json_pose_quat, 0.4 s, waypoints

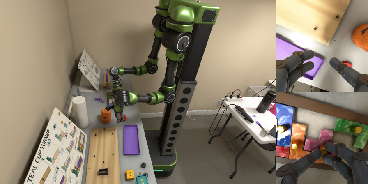R 419 -45 875, 2 -7 -100, 46 -89 7, 2, tips 0 -9 145, 12 14 147, -12 6 146. L 386 304 962, 0 0 -100, 42 -91 0, 27, tips 0 23 145, 12 -22 147, -12 -21 146. Base. Camera 347 1076 1726, -8 -82 -57, -100 5 8
{"right": {"position": [0.419, -0.045, 0.875], "rotation": [0.037, 0.971, 0.236, 0.003], "gripper": 0.002, "thumb": [0.000, -0.009, 0.145], "index": [0.012, 0.014, 0.147], "middle": [-0.012, 0.006, 0.146]}, "left": {"position": [0.386, 0.304, 0.962], "rotation": [0.001, 0.976, 0.217, 0.000], "gripper": 0.027, "thumb": [0.000, 0.023, 0.145], "index": [0.012, -0.022, 0.147], "middle": [-0.012, -0.021, 0.146]}, "base": [0.000, 0.000, 0.000]}

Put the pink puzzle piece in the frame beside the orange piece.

{"right": {"position": [0.418, -0.046, 0.874], "gripper": 0.013, "thumb": [0.000, -0.017, 0.145], "index": [0.012, 0.021, 0.146], "middle": [-0.012, 0.015, 0.146]}, "left": {"index": [0.012, -0.023, 0.146], "middle": [-0.012, -0.022, 0.146]}}
